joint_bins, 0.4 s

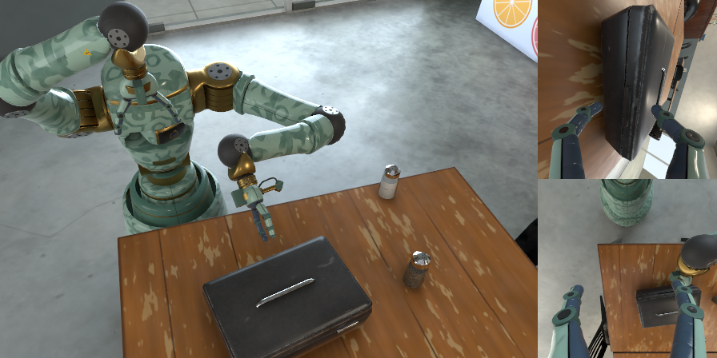R joints 150 16 -85 76 132 -115 -19, 359 -13 1038, 0 0 -100, 0 100 0, 83, tips 0 -50 96, 0 49 97. L joints 94 51 -70 130 -144 93 76, 495 152 834, 83 11 -55, 54 7 84, 48, tips 0 29 97, 0 -29 97. Torso joints 135. Camera 979 -5 1509, -66 22 -72, 32 95 0

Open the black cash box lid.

128 128 128 130 129 129 129 255 128 128 128 128 128 128 114 124 143 128 123 134 121 148 128 128 128 128 128 128 129
